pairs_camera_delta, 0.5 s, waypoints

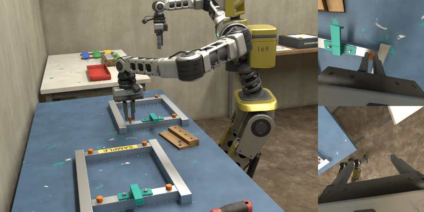R 7 -339 2045, 5 95 31, 9 -31 95, 110. L -114 42 1442, 5 95 31, -97 12 -22, 14. Base. Camera 533, -5 -95 -31

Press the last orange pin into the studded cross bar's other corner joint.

R: position x=+0 y=+0 z=+0 | L: position x=+1 y=+21 z=+7 rotation rx=+0.0 ry=+0.0 rz=+0.1 grip=-14 | base forward=+0 left=+0 turn_left=+0.0
